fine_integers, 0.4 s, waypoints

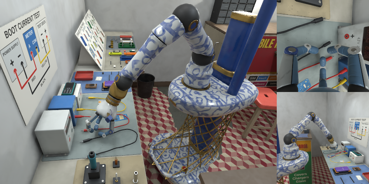R 658 90 40, 56 13 -82, 59 -76 28, 26, tips 0 -21 132, 18 11 133, -18 10 133. Base. Camera 742 639 622, -37 -74 -56, -91 42 5
65764,9011,4003,27244,10523,9161,2619,0,-2126,13210,1817,1056,13275,-1819,1049,13274,0,0,0

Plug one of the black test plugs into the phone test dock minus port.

66877,8963,3057,27533,9233,8915,2668,0,-2132,13205,1812,1003,13279,-1798,1034,13286,68,0,0
